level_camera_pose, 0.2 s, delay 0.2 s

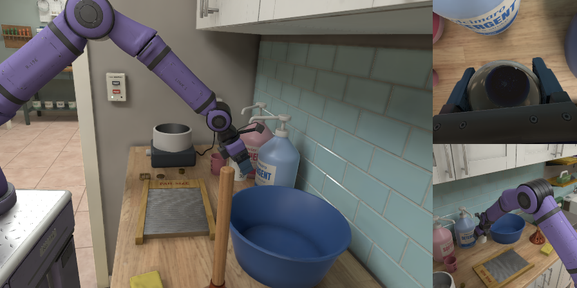R 110 379 832, 47 87 13, 30 -2 -95, 69. Camera 523, 2 35 94, 100 -7 0
R528595458547587513530498405069

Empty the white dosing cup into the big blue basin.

R533583440538592510539494408060
